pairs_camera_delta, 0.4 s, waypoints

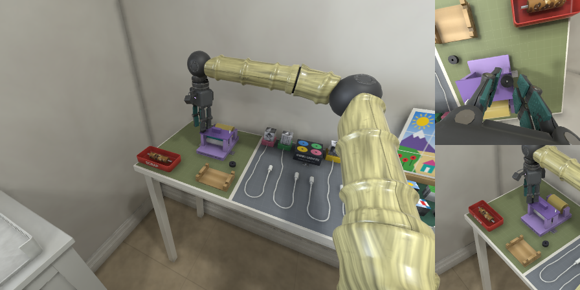R -63 -91 790, 0 83 56, -63 -44 65, 35. Base. Head -25 34. Camera 496, 0 -83 -56

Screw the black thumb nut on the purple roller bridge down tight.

position x=+0 y=+0 z=-1 rotation rx=+0.2 ry=-39.6 rz=-26.8 | base forward=+0 left=+0 turn_left=+0.0 | head pan=+0.1 tilt=+0.0
